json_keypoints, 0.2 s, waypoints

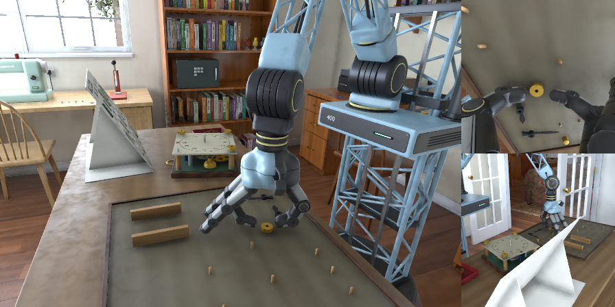R 609 235 23, 0 0 -100, 90 -45 0, 36, tips 0 -30 158, 30 124 157, 0 29 160, -30 123 159. Base. Camera 912 663 396, -42 -83 -38, -89 45 2
{"arm": {"points": [609.0, 235.0, 143.4, 583.6, 247.9, 23.5, 633.6, 223.0, 23.3], "thumb": [0.0, -30.5, 157.8], "index": [30.3, 124.4, 156.9], "middle": [0.0, 28.6, 159.9], "ring": [-30.3, 122.8, 158.8]}, "base": [0.0, 0.0, 0.000]}

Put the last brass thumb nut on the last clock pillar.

{"arm": {"points": [608.5, 235.4, 139.1, 583.2, 248.4, 19.2, 633.6, 223.3, 19.1], "thumb": [0.0, -30.4, 157.9], "index": [30.3, 123.5, 157.5], "middle": [0.0, 28.9, 159.7], "ring": [-30.3, 125.0, 156.6]}}
